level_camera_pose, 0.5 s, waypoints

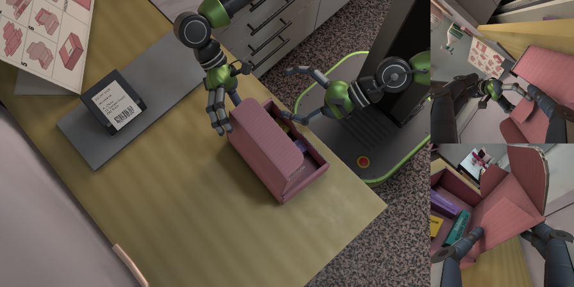R -45 975 353, 22 21 -95, -49 -82 -30, 61, tips 0 -40 146, 12 38 147, -12 38 147. L 87 1014 449, -94 19 27, -14 49 -86, 83, tips 0 52 145, 12 -48 146, -12 -48 147. Base. Camera 1996, -8 95 31, 100 9 0
R489744338522521405451418470061t500500500i500500500m500500500 L522753362406519527486549414083t500500500i500500500m500500500 B500500500

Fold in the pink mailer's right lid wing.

R489743338522521405453417471060t500501500 L523757362406521527487553416098t500515498
